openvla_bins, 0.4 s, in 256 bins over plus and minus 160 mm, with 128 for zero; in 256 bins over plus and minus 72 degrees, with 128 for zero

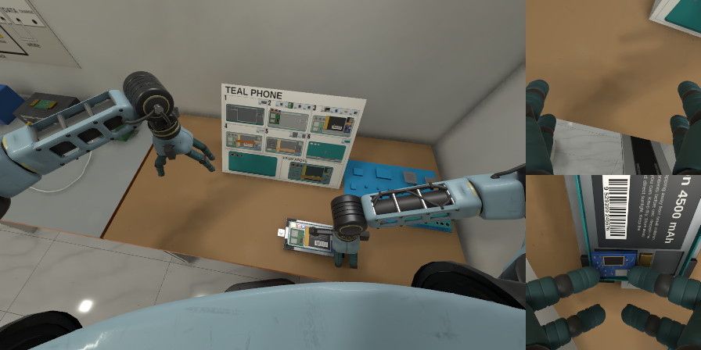R 238 215 623, 25 59 77, 17 -81 56, 20, tips 19 -18 109, 19 19 109, -19 14 108, -19 -15 108. L -206 -28 573, 0 51 86, 99 -10 6, 112, tips 19 66 131, 19 -66 131, -19 -66 131, -19 66 131. Base. Camera 665, 0 -51 -86

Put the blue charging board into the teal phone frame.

130 128 131 128 130 127 12 128 128 128 128 128 128 128 128 128 128 128 128 128 128 128 128 128 128 255 128 128 128 128 128 128 128 128 128 128 128 128 128 128 128
